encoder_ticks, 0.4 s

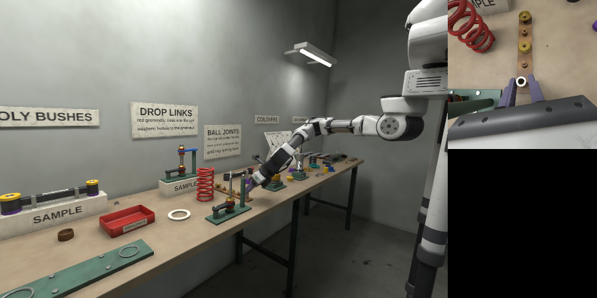R joints 27 89 -111 119 -144 74 99, 726 231 789, 64 9 -77, 15 -99 0, 25. Torso joints 619. Base. Camera 192 983 1119, 67 -73 -15, -74 -68 2
2351,3056,781,3400,412,2889,3170,25,619,0,0,2048

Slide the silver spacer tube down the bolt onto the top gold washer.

2352,3061,788,3404,420,2892,3167,0,619,0,0,2048
